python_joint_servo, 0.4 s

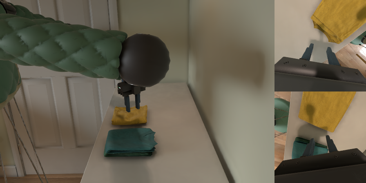R joints 81 23 -103 112 75 -76 -23, 612 76 861, 1 3 -100, 91 41 2, 38. L joints 57 62 -74 120 69 -86 -15, 628 320 861, 1 2 -100, -95 -32 -1, 45. Torso joints 725. Base. Camera 493 -974 1314, 13 93 -34, 99 -15 -5
right.servo_j([1.412, 0.403, -1.794, 1.950, 1.307, -1.328, -0.401])
right.gripper.move(0.038)
left.servo_j([0.994, 1.090, -1.299, 2.091, 1.199, -1.499, -0.263])
left.gripper.move(0.045)
torso.move(0.725)
base.move(0.000, 0.000, 0.000)

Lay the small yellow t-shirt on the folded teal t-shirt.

right.servo_j([1.384, 0.418, -1.774, 1.998, 1.269, -1.339, -0.069])
left.servo_j([1.027, 1.052, -1.318, 2.058, 1.203, -1.510, -0.561])
left.gripper.move(0.038)
torso.move(0.724)
